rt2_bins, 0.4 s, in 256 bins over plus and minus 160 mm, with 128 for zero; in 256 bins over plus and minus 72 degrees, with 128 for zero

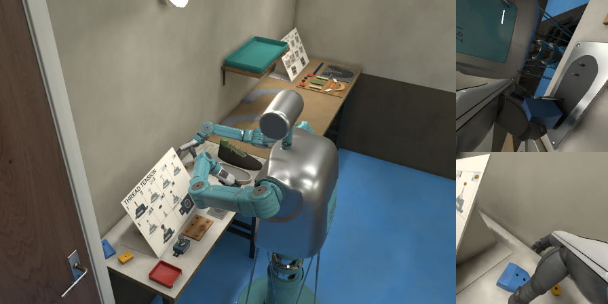R 629 -171 85, -19 52 -83, 94 34 0, 96, tips 15 -11 123, 21 105 125, 4 105 125. L 357 -135 67, -3 -48 -88, 100 -6 -1, 40, tips 15 -18 124, 21 -74 125, 4 -72 126. Base. Camera -251 1302 1405, 32 -74 -59, -91 -41 2

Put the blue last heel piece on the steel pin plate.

0 128 128 128 128 128 128 0 128 128 128 128 128 128 128 128 128 128 128 121 128 128 128 188 128 128 128 128 128 128 128 128 128 128 128 128
